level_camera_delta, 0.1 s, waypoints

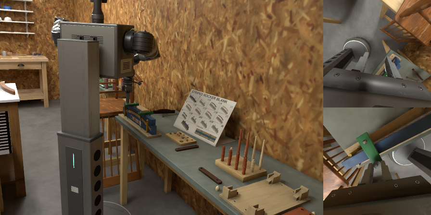R -223 507 1957, 0 100 0, 26 0 -97, 22. L -475 359 2012, 0 100 0, 66 0 75, 48. Base. Camera 667, 1 27 96, 100 -5 0

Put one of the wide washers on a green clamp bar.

R500505499500499500478 L500500500501500500500 B500500499
